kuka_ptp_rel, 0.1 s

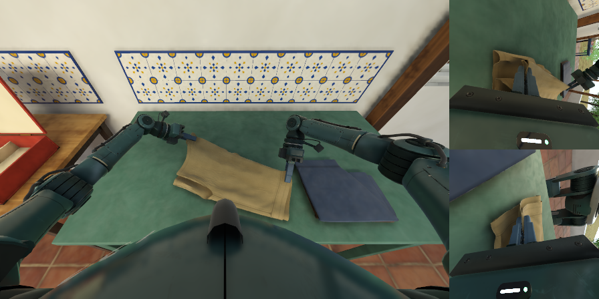R joints 68 34 -90 61 107 -104 -51, 415 -238 873, -68 14 -72, -71 14 69, 3. L joints 47 29 -45 59 95 -59 169, 614 147 891, 29 -73 -62, -33 -69 65, 3. Torso joints 454. Base. Head 0 48. Camera 109 0 1380, 67 0 -74, 0 -100 0

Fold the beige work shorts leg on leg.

R: PTP_REL {A1 -0.01, A2 -0.08, A3 -0.01, A4 -0.26, A5 -0.04, A6 -0.04, A7 -0.19}
R: GRIP(1.2)
L: GRIP(4.2)
